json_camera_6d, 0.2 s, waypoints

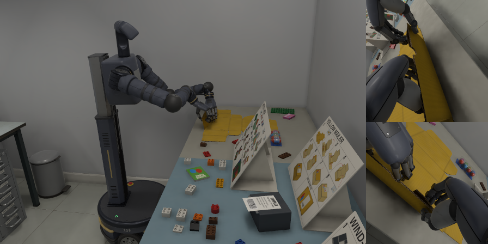R 130 -14 1892, 5 93 35, 100 -3 -5, 13, tips 15 38 120, 21 63 122, 4 70 123, -13 74 122, -28 76 109. L 187 -22 2023, 22 92 31, 14 -34 93, 62, tips 15 -8 125, 21 -85 126, 4 -85 125, -12 -86 122, -28 -88 109. Base. Camera 726, -5 -93 -36
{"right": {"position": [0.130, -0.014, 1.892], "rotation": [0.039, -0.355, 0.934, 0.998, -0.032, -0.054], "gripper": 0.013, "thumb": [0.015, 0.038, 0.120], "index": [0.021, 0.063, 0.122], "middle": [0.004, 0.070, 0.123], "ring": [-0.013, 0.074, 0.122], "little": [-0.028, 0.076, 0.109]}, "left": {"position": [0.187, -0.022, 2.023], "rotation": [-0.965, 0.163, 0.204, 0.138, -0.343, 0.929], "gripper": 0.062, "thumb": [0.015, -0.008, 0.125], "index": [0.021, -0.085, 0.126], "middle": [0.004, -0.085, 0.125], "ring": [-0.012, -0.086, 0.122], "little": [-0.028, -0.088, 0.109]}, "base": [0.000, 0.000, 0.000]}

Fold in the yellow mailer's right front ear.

{"right": {"position": [0.133, -0.018, 1.901], "rotation": [0.027, -0.353, 0.935, 0.999, -0.034, -0.041], "gripper": 0.000, "thumb": [0.019, 0.060, 0.111], "index": [0.021, 0.051, 0.119], "middle": [0.004, 0.060, 0.121], "ring": [-0.013, 0.064, 0.122], "little": [-0.028, 0.066, 0.109]}, "left": {"position": [0.185, -0.002, 2.031], "rotation": [-0.970, 0.139, 0.201, 0.141, -0.356, 0.924], "gripper": 0.060, "thumb": [0.021, -0.013, 0.125], "index": [0.024, -0.092, 0.126], "middle": [0.004, -0.086, 0.125], "ring": [-0.012, -0.086, 0.122], "little": [-0.028, -0.088, 0.109]}, "base": [0.000, 0.000, -0.001]}
